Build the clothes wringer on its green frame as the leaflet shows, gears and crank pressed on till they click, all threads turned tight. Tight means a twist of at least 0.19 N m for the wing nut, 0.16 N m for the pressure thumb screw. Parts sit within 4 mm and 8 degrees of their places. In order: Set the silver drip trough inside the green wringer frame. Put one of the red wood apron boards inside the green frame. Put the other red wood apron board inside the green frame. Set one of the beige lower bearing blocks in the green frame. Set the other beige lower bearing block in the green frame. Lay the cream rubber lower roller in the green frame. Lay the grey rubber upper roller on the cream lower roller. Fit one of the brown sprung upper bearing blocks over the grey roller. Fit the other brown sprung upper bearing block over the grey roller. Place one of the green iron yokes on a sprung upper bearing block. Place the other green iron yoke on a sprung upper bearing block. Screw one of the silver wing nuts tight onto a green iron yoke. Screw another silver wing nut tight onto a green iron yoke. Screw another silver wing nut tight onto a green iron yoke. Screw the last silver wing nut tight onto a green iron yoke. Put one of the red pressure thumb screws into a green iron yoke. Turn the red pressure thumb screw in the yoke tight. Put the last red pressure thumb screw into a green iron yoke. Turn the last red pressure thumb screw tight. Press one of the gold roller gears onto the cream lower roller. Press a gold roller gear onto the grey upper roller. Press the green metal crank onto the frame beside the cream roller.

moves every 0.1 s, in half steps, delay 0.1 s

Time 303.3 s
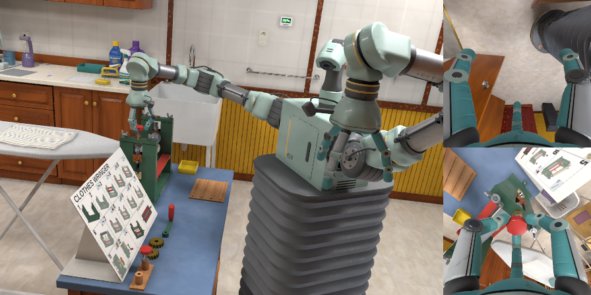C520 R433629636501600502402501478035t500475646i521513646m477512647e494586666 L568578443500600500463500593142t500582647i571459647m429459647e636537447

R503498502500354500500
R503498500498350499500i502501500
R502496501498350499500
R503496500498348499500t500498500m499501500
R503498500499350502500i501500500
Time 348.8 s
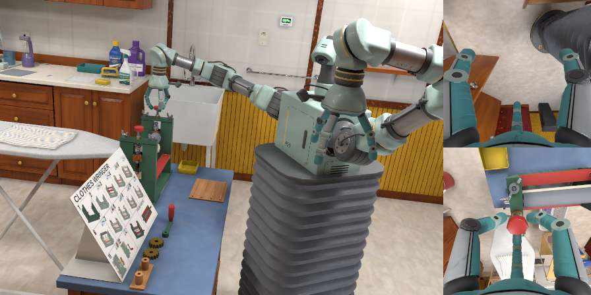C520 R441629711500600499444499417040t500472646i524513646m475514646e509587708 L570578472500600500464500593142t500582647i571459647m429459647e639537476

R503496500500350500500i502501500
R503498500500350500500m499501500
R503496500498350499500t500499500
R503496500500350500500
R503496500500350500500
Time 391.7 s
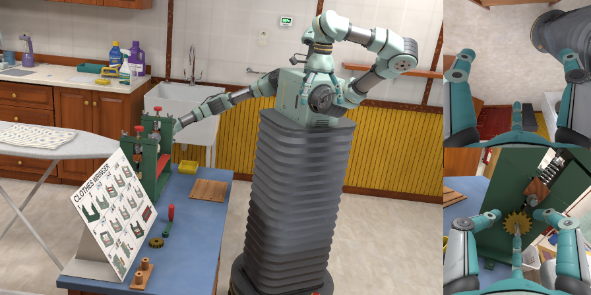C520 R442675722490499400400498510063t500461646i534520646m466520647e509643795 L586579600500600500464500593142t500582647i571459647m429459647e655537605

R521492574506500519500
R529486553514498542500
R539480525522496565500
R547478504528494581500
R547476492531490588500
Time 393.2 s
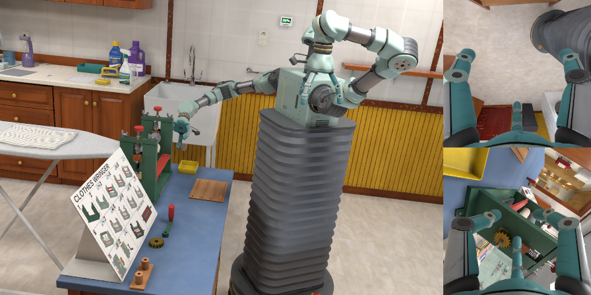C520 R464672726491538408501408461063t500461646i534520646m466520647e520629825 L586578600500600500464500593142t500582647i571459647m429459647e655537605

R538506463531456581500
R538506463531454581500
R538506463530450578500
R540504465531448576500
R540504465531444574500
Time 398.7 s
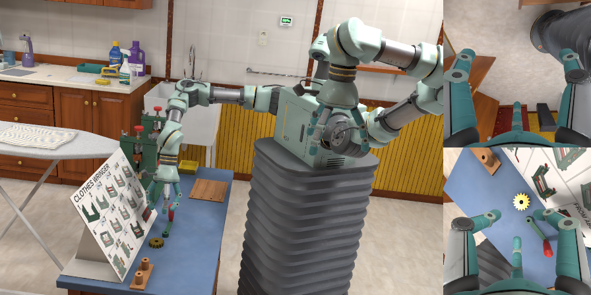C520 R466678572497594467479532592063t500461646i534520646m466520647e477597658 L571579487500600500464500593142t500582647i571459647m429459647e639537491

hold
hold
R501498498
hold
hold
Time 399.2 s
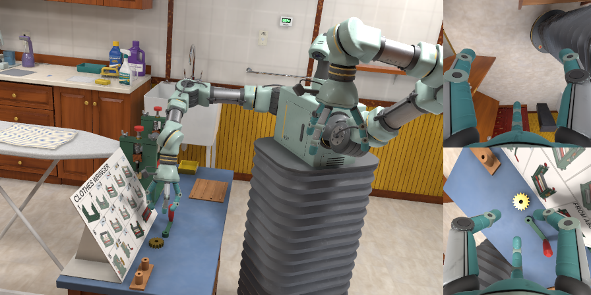C520 R465678572497594467479532592063t500461646i534520646m466520647e477597657 L571579486500600500464500593142t500582647i571459647m429459647e639537491

hold
hold
hold
R500502497504486505500
R499508494509470509500
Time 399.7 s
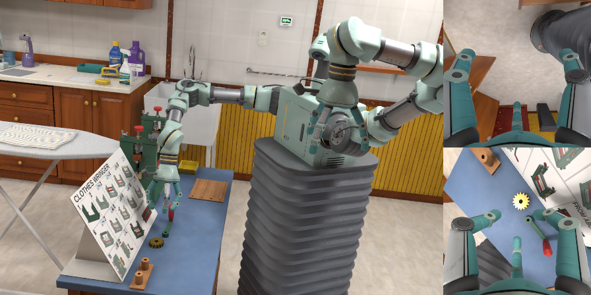C520 R466678572497594467479532592063t500461646i534520646m466520647e477597657 L571578487500600500464500593142t500582647i571459647m429459647e639537491

R498514489514448515500
R496520485519434518500
R494522481520422520500
R493524483522418518500
R492524480521414515500
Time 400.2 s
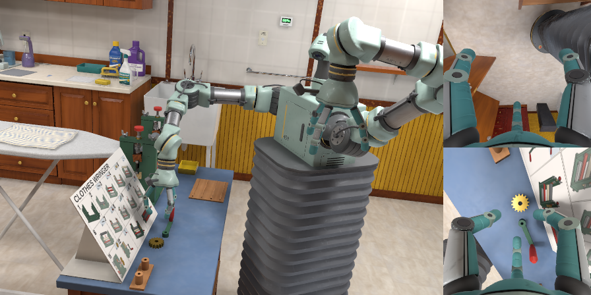C520 R465682570498597476444519581063t500461646i534520646m466520647e477596648 L571579487500600500464500593142t500582647i571459647m429459647e639537491

R493524483522414513500
R494526481522412511500
R494526481521414508500
R496526482519418504500
R494526484518426503500
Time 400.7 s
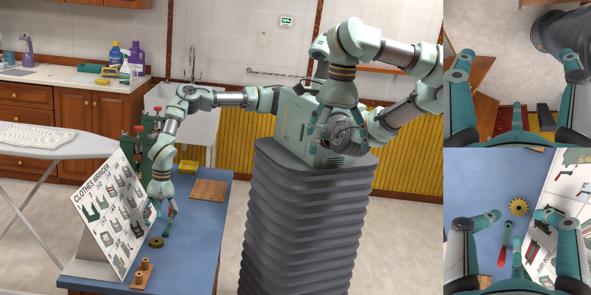C520 R463688566500600491406503533063t500461646i534520646m466520647e479597632 L571579487500600500464500593142t500582647i571459647m429459647e639537491

R497532490512446501500
R498536496506468502500
R502528501
hold
R500502503
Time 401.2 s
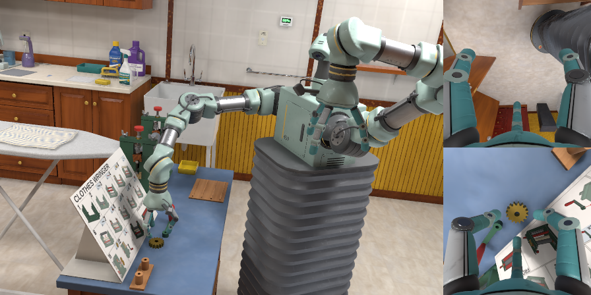C520 R462695563500600500400500497063t500461646i534520646m466520647e482603623 L571579487500600500464500593142t500582647i571459647m429459647e639537491

R500498503500500500500
hold
hold
R502522504
R504548505
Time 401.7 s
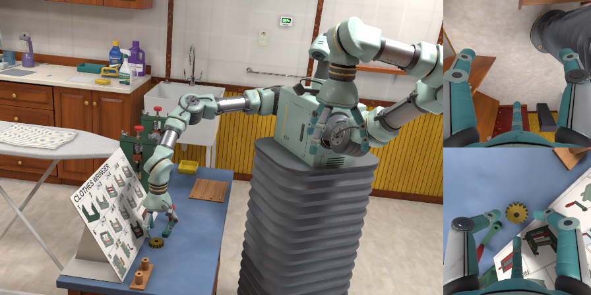C520 R462696563500600500400500497063t500461646i534520646m466520647e482603622 L571579487500600500464500593142t500582647i571459647m429459647e639537491

R504562505
R502556504
R500534503
R502516504
hold
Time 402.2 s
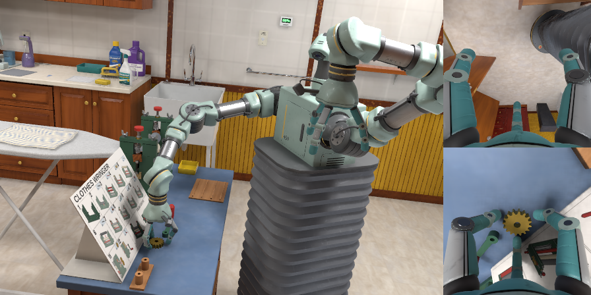C520 R462706564500600500400500497063t500461646i534520646m466520647e484611621 L571579487500600500464500593142t500582647i571459647m429459647e639537491

hold
hold
Rt500504500i497498500m504499500
Rt500512500i490495500m510495500
Rt500512500i490495500
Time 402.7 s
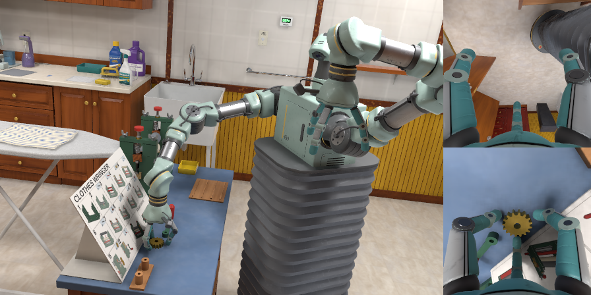C520 R462706564500600500400500497059t500463646i533519646m467519646e484611621 L571579487500600500464500593142t500582647i571459647m429459647e639537491

Rt500511500i490495500m510494500
Rt500501500i497498500m503498500
Rt500511495i486491494m514492494
Rt500523488i471483483m528484483
Rt500532482i463478473m537479473
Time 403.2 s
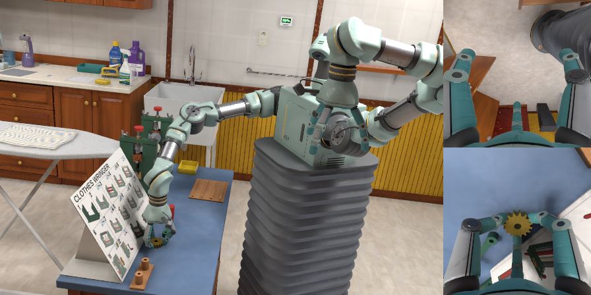C520 R462707564500600500400500497039t500473646i524514646m476514646e484611621 L571579487500600500464500593142t500582647i571459647m429459647e639537491

R502494504t500530483m536479475
R505476511497498500500
R506456519492498501500
R511436540479494502500
R519426563468492504500
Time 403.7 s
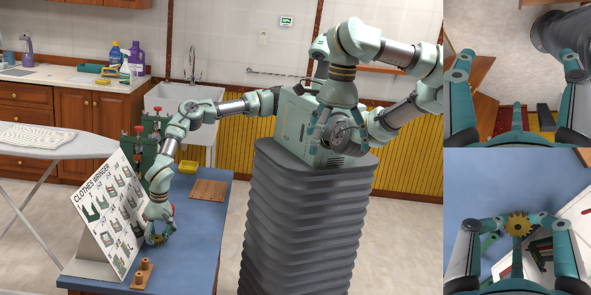C520 R462703565499600497400499496037t500475645i524515645m476514645e483609623 L571579487500600500464500593142t500582647i571459647m429459647e639537491

R525418589457490506500
R532410606448488507500
R537410617443486508500
R542416621441486510500
R540430609450488508500
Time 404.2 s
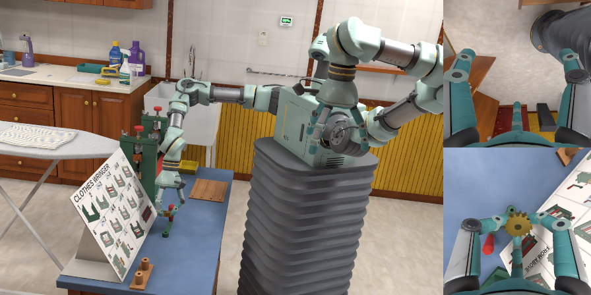C520 R467686584496593464401491489037t500475645i523515645m476514645e477597662 L571578487500600500464500593142t500582647i571459647m429459647e639537491

R532444589460490508500
R521464559474494506500
hold
R506492509
hold
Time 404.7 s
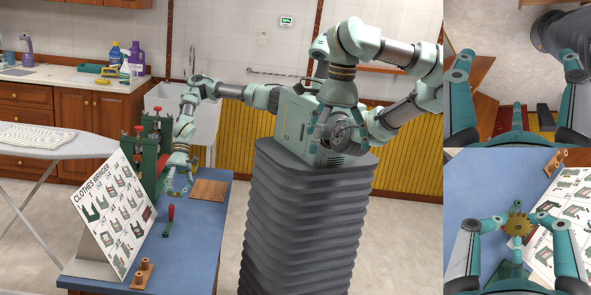C520 R472676598494582443402483487037t500475645i523515645m476514645e486598694 L571578487500600500464500593142t500582647i571459647m429459647e639537491

Ri465477474m536480475
hold
B499497500
B495490500
B490480500
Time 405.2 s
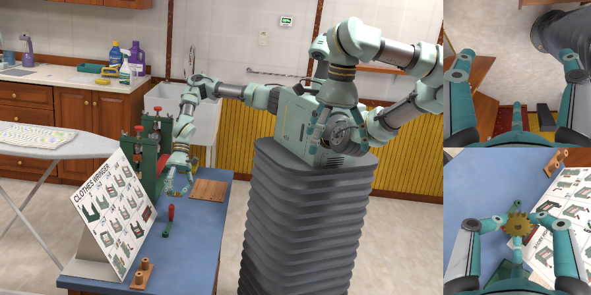C520 R473676598494582443402484487037t500475645i524514645m477514645e486598695 L571579487500600500464500593142t500582647i571459647m429459647e639537491

B484470500
B480461500
B475453500
B472446500
B470441501
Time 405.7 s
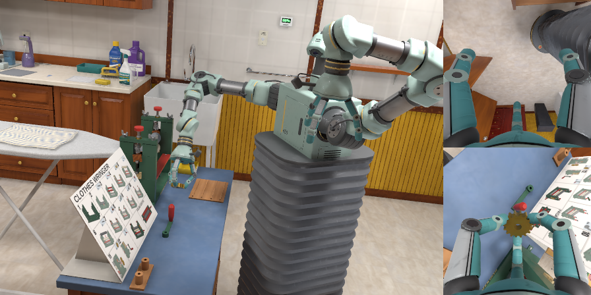C520 R475676620494582443402484487037t500475645i524514645m477514645e489598714 L573578509500600500464500593142t500582647i571459647m429459647e641537510

B469438501
B468437500
B468438500
B469440500
B470443500
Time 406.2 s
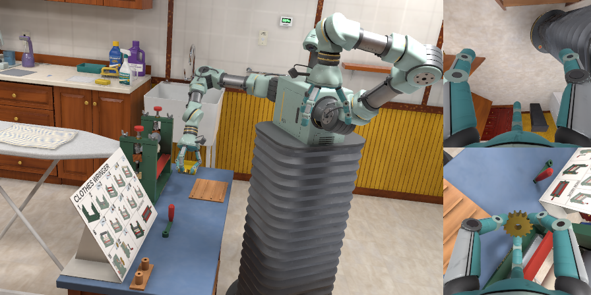C520 R478676655494582443402484487037t500475645i524514645m477514645e492598748 L577578544500600500464500593142t500582647i571459647m429459647e645537544

B473448500
B477456500
B482464500
B486474500
B492484500
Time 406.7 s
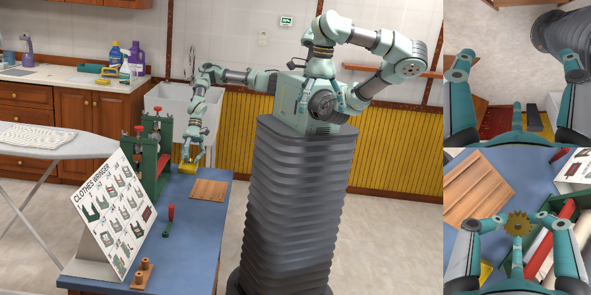C520 R481676682494581442402484487037t500475645i524514645m477514645e495598776 L580578571500600500464500593142t500582647i571459647m429459647e648537572

B497493500
hold
hold
hold
hold
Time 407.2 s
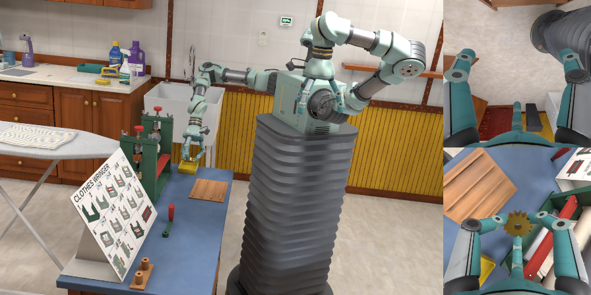C520 R481677683494582443402484487037t500475645i524514645m477514645e495598780 L579579572500600500464500593142t500582647i571459647m429459647e648537577

hold
hold
hold
hold
hold
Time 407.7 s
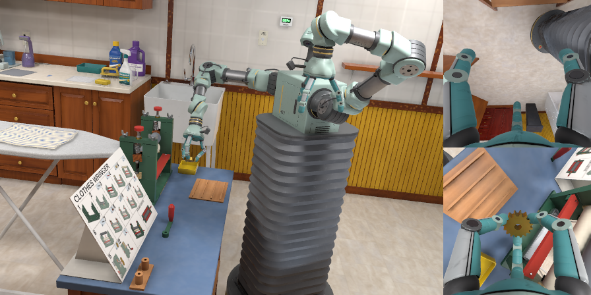C520 R482676684494582443402484487037t500475645i524514645m477514645e495598781 L580578573500600500464500593142t500582647i571459647m429459647e648537577

hold
Rt500528485i465476474
hold
R503496507497508493500
R501494513493522485500
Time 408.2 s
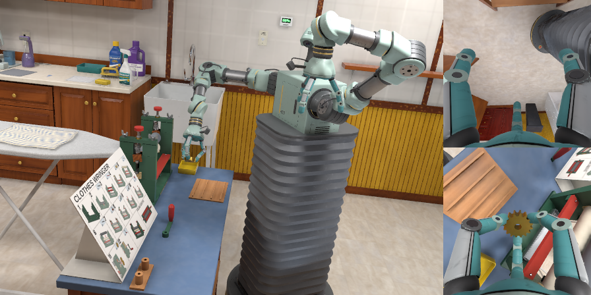C520 R482676684494582443402484487037t500475645i524514645m477514645e495598781 L580578573500600500464500593142t500582647i571459647m429459647e648537577

R500490524489540470500
R501486533485558460500
R501484540482568450500
R501484543481572444500
R499484543479572441500
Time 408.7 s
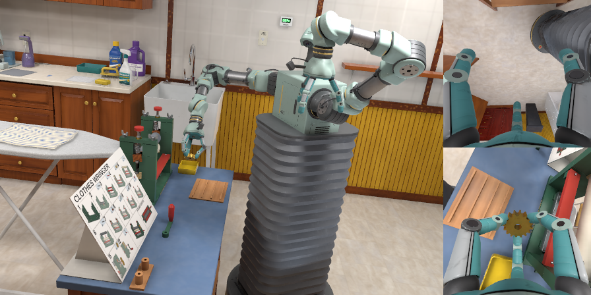C520 R481675689493578437403510522037t500475645i524514645m477514645e500601788 L580579573500600500464500593142t500582647i571459647m429459647e648537577

R500484542478570438500
R500486542478570438500
R500484542479568436500
R500484542480566434500e537504541
R498480540479564433500e537502538
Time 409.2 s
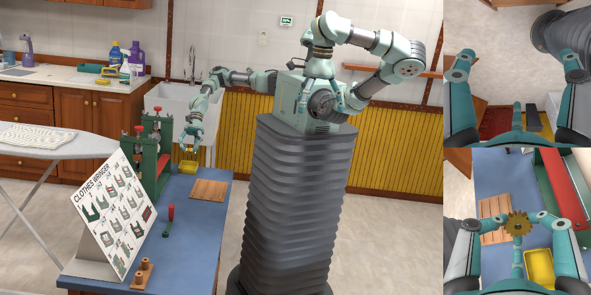C520 R481672698493570429441554560037t500475645i524514645m477514645e509605800 L580578573500600500464500593142t500582647i571459647m429459647e648537577

R497480539477564432500e534498534
R497478539478562431500
R496476537478560428500
R496474534478558428500
R494474533478556428500
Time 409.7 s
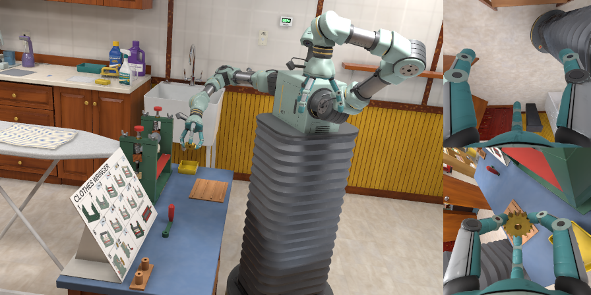C520 R480667706492562422506579561037t500475645i524514645m477514645e517605808 L580578573500600500464500593142t500582647i571459647m429459647e648537577

R494472533479556426500i464478474m534478476
R492472531477554425500
R491474530477552422500
R486478530477550422500
R484482530478548421500
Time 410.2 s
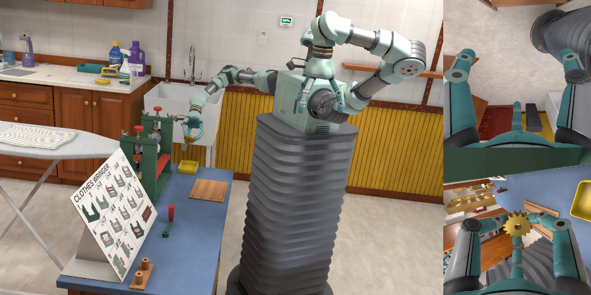C520 R478662712491553415569565533037t500475645i524514645m477514645e523605813 L580578573500600500464500593142t500582647i571459647m429459647e648537577

R480484528476546419500
R477488528476544419500
R474492526476542419500
R471498526476540417500
R470500525477538415500
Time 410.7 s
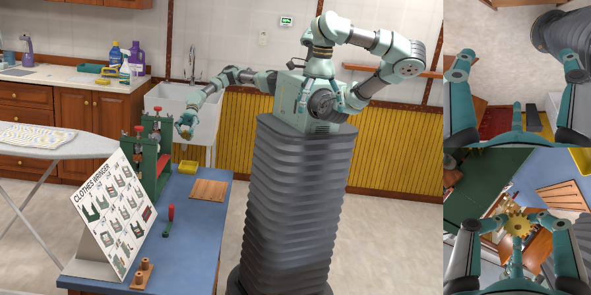C520 R473660718491543410599515497037t500475645i524514645m477514645e525605815 L580578573500600500464500593142t500582647i571459647m429459647e648537577

R468502524477536415500
R468502524477534415500
R468502524477534415500
R468502524477532412500e480510483
R468502524477530412500e478508482
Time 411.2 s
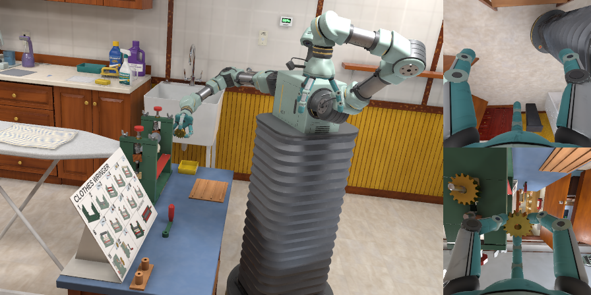C520 R465660723491532406583451475037t500475645i524514645m477514645e523607813 L580578573500600500464500593142t500582647i571459647m429459647e648537577

R468502524477526412500e473508479
R467504523477524412500
R465504524475522411500
R467502523476522409500
R468502524476520409500i465477474m535480476
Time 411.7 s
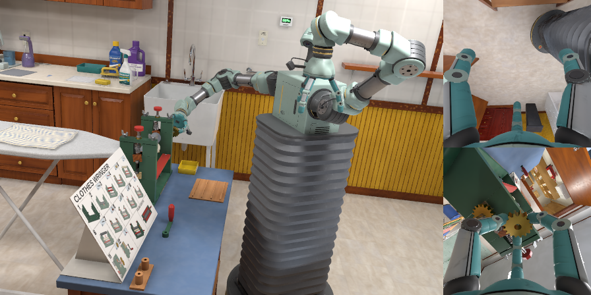C520 R458661728490521403529407477037t500475645i524514645m476514645e518610809 L580578573500600500464500593142t500582647i571459647m429459647e648537577

R468502524476518409500
R468502524476514409500
R468502524475512408500
R468502521476510407500
R467504523476508407500
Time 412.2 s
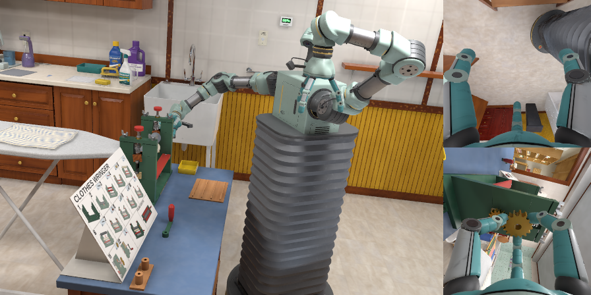C520 R450662734490510401462408494037t500475645i524514645m477514645e513614803 L580578573500600500464500593142t500582647i571459647m429459647e648537577

R468502521477506412500
R472502519479504419500
R479498505484504437500i462482474m534478475e471520457
R486498485489502460500e478512465
R493496475494500481500
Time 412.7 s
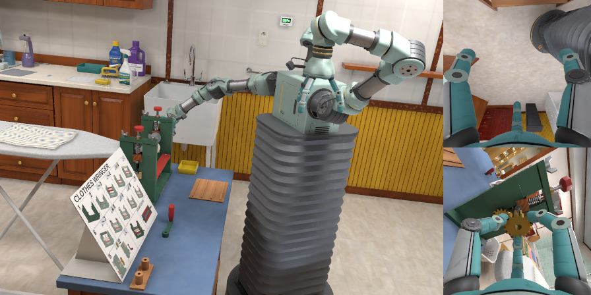C520 R444663737490501401416446508037t500475645i525511645m477515645e507620794 L580578573500600500464500593142t500582647i571459647m429459647e648537577

hold
Rt501528485i462483474m534477475
R503496500
hold
hold
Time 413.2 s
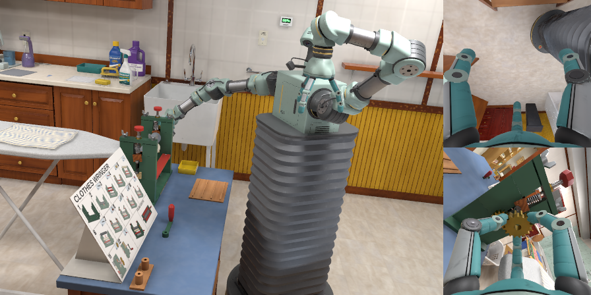C520 R443663734490500401414450509037t500475645i524512645m476514645e505620791 L580578573500600500464500593142t500582647i571459647m429459647e648537577

hold
hold
R504496498
hold
R504496498t501528485i463483475
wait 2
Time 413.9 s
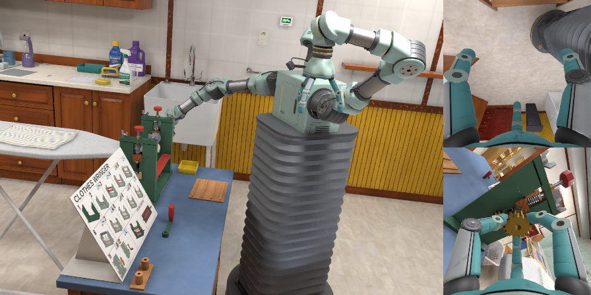C520 R443663734490500401414450509037t500475645i523512644m475513645e505620791 L580578573500600500464500593142t500582647i571459647m429459647e648537577

R501494478500500490500
R500494458501500481500
R501492444500500476500i465482476m538481474
R501494447501500478500
R500494456
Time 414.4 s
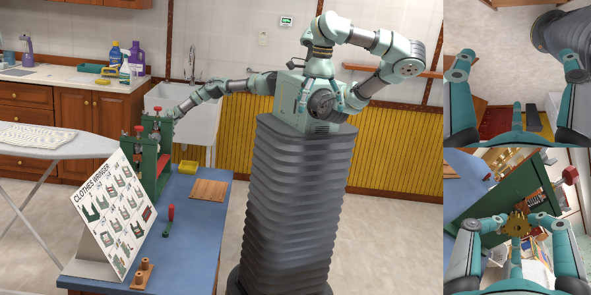C520 R443663729490501401410457509037t500475645i522514644m474512645e504619791 L580578573500600500464500593142t500582647i571459647m429459647e648537577

R499496467
R501496481501500498500
hold
hold
hold
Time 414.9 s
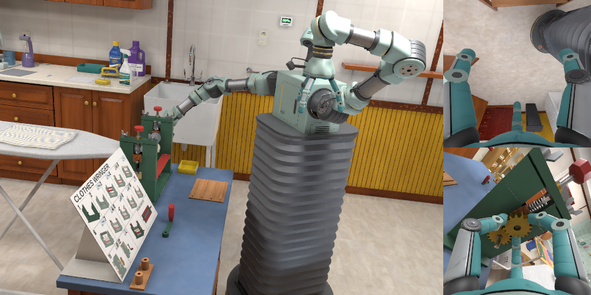C520 R442663722490502401407463509037t500475645i522513644m474513645e503618789 L580578573500600500464500593142t500582647i571459647m429459647e648537577

R502498487
R500498476i466481476m539481473
R498498464
R498496464
R498496462
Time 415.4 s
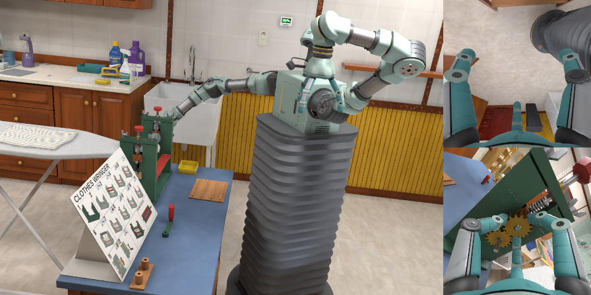C520 R442663720490502401408463509037t500475645i523513644m475513645e503618789 L580578574500600500464500593142t500582647i571459647m429459647e648537577

R498496454
Rt500529484i465481476m536480475
hold
R499496460
hold
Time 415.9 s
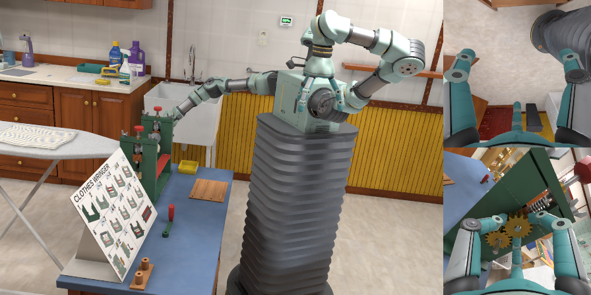C520 R442663719489502401408463510037t500475645i523512644m476513644e502618788 L580578575500600500464500593142t500582647i571459647m429459647e648537577

hold
R501496474
R503496490
R503496502
R505496511
